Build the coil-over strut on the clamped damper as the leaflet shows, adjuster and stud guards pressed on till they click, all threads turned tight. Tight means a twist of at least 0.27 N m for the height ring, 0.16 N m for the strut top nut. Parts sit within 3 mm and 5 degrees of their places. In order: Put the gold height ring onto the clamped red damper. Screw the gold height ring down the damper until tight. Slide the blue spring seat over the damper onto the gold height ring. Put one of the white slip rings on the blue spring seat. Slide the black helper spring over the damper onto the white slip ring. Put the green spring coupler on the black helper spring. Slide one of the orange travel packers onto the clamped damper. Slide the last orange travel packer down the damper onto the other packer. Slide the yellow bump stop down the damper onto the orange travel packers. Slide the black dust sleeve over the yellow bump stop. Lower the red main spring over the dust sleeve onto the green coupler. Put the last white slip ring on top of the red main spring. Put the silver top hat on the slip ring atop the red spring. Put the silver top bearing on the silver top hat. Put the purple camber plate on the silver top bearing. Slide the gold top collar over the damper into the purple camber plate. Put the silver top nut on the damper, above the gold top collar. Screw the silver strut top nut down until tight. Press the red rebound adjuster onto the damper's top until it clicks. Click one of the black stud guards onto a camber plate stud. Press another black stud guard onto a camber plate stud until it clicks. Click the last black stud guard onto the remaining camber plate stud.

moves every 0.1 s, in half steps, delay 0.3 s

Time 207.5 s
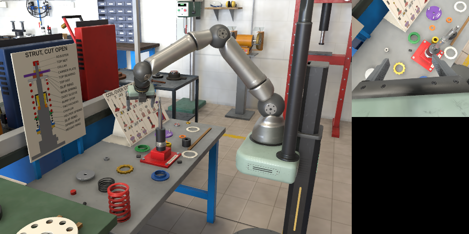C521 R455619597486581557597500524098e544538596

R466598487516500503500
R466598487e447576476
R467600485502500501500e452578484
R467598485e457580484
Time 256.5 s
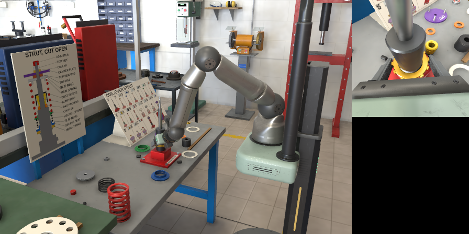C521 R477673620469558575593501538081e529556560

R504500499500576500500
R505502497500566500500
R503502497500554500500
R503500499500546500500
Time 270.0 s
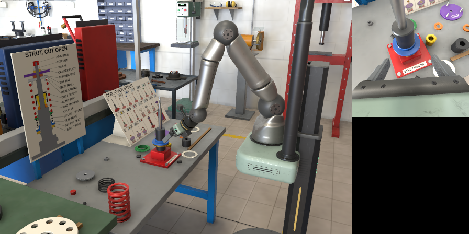C521 R495661612448571548568500573095e550532583

R519520601500504500500
R519520601500504500500
R522520600500502500506
R524518599500502500500
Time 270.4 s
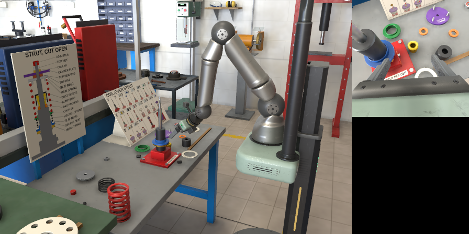C521 R500664630449571549570500572095e547534594

R524518599
R526520599
R529520598
R529518598
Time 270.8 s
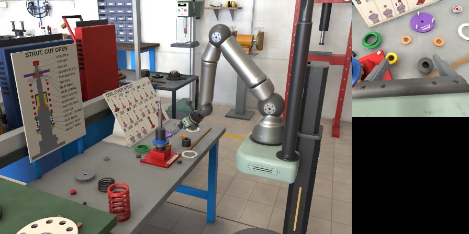C521 R505669656450571550571500570101e547540614

R527518597502498501500
R530518596501496503500
R530518594499494502500
R530518596500494500500
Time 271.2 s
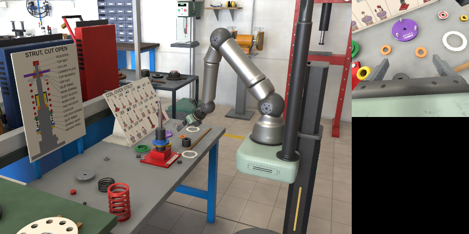C521 R511674678450571550571500570101e552545630

R530518594500494500500
R531516592500492500500
R527514585500492500500
R520512568500494500500
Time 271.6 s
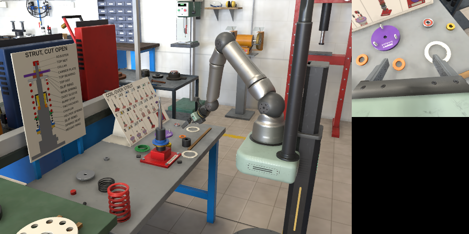C521 R517677697448570549569501573101e559550642

R515508545500496500500
R506502519
hold
hold
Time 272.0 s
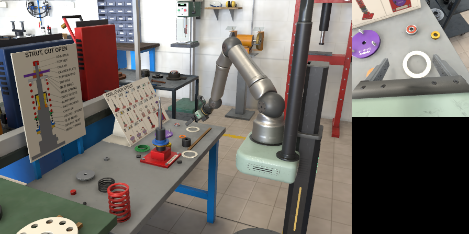C521 R523681715445570546564501577101e569557654

hold
R497528503
R494552504
R497552503501500498500
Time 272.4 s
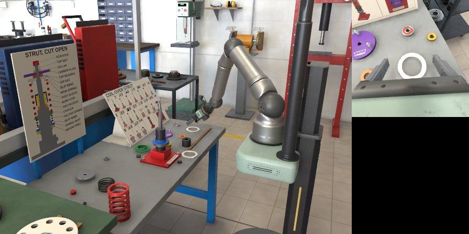C521 R523681718445570545564501577101e571558656

R500536500501500498500
R500522500
R499510502
hold
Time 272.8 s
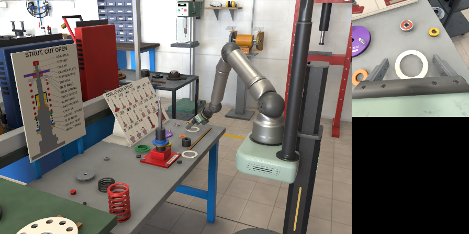C521 R523690718445571545564500577101e567566660

hold
R500500500500500500460
R501500498500500500460
R500500500500500500460
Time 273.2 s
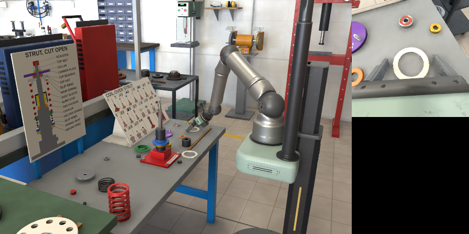C521 R523692718445571545564500577101e567567660

R500500500500500500490
R500496500500500500490
R501476498500500500490
R497454495500502500500
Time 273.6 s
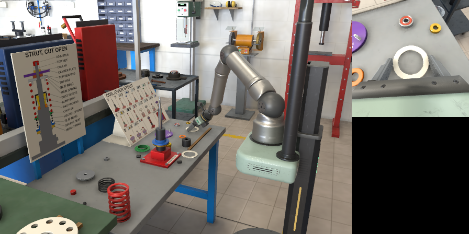C521 R523692718445571545564500577082e567567660

R490434480500510500500
R481424460500516500500
R476422446500518500500
R473428441500516500500
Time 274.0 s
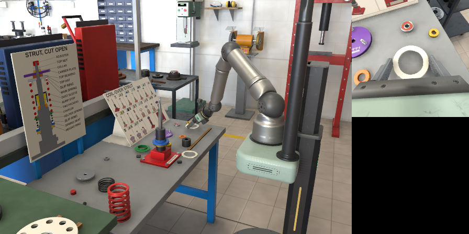C521 R522683716447571547566500575082e567559655

R469430435500514500500
R469428433500512500500
R469430433499510497500
R469430433499508497500
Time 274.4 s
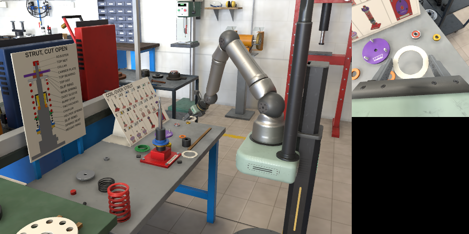C521 R516666703453570553575500566082e561544636

R467430432500506500500
R467430432
R467432432500502500500
R469432433
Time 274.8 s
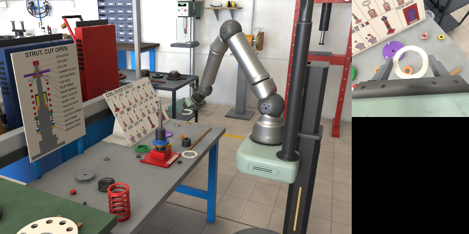C521 R509650688457571556579500561082e561532615

R469438439500498500500
R473446447
R476450450500496500500
R476452452500494500500
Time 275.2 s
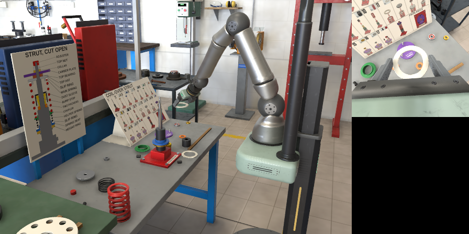C521 R503637675457571556579501561082e564526600

R477454455501494498500
R475454454501494498500
R474450451502494501500
R474448450502492501500
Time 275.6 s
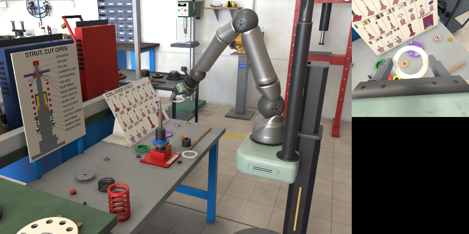C521 R498626664455571554577501563082e569522586

R473446443500490500500
R467440434500486500500
R462440424500482500500
R460450417500480500500
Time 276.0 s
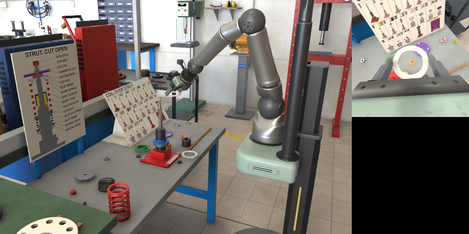C521 R492613651452571551573500569082e574522567

R457466414500480500500
R457484414500482500500
R462496422500488500500e500514460
R472504438
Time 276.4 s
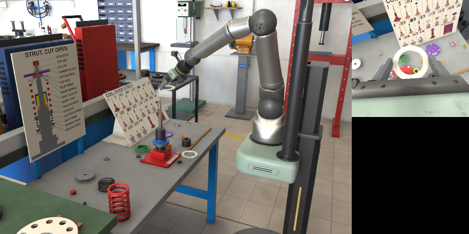C521 R484602635445571545564500577082e580522559

R481506460
hold
R498500499
R500500500
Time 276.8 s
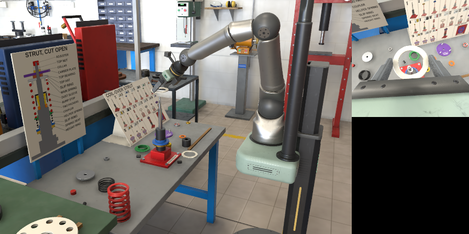C521 R477602619443571541558500581082e581525550

hold
R502514501499500502500
R504538499499500504500
R504564499497500503500
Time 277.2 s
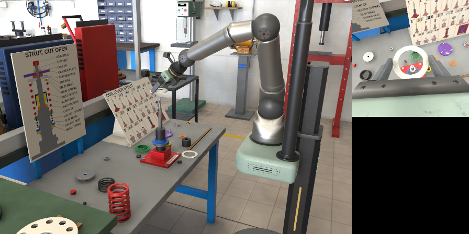C521 R477602618443571541558500582082e580525549

R503584499
R502596501
R502596501
R502596501
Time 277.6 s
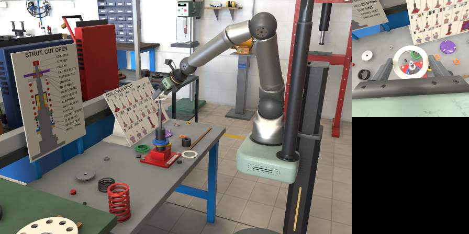C521 R477613618441570540558502581082e578524553

R501600498e431518551
R499604496e420530537
R501606496e415542527
R501600498e420548520
